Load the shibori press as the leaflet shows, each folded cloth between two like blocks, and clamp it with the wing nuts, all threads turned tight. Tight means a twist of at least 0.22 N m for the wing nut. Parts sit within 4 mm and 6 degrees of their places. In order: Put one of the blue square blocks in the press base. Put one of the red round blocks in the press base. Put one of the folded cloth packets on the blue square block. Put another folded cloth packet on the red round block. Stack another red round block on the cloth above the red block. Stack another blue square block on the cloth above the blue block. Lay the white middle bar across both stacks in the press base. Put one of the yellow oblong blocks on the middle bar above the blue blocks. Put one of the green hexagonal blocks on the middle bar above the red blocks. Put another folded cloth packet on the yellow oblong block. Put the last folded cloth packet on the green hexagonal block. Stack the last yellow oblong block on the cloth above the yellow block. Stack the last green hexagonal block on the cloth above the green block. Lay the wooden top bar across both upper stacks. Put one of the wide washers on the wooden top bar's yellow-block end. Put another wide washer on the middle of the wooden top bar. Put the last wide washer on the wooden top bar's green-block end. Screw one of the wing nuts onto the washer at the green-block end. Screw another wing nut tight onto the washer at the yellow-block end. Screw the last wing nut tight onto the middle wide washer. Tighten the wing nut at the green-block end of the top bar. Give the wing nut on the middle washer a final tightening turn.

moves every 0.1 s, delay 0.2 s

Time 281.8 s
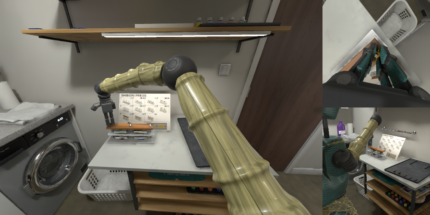C525 R415598405500600499470501595012e514510343

R500502499499556499500
R500502499500556499500
R500502499500556498500e480490481
R499503499499556499500
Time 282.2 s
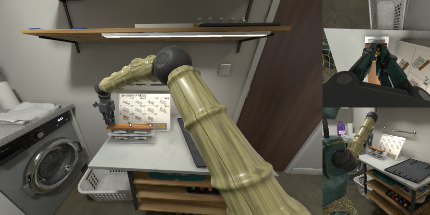C525 R415598405499600499551501586012e507504335

R500503500499555499500
R500503500500551499500e481495483
R499503500500547499500e490498491
R500503500499545499500e496500497
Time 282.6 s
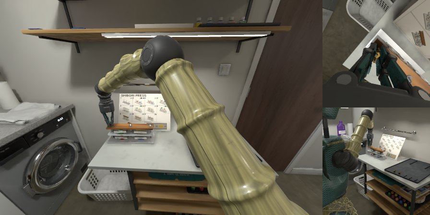C525 R415598405499600499598501521012e499501327

R500503500499544499500e499500500
R500503500500545499500e499500500
R500503500500544500500e500501500
R499503500500544500500e501501501
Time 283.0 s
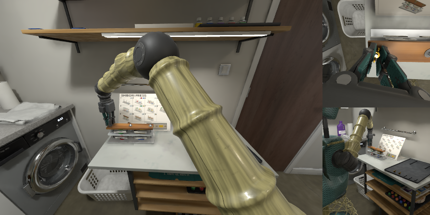C525 R416598405499600500589501455012e498501326

R499503500499545499500e501502502
R499503500499545500500e500501502
R500503500500545500500e500500500
R500503500500544500500e500501501
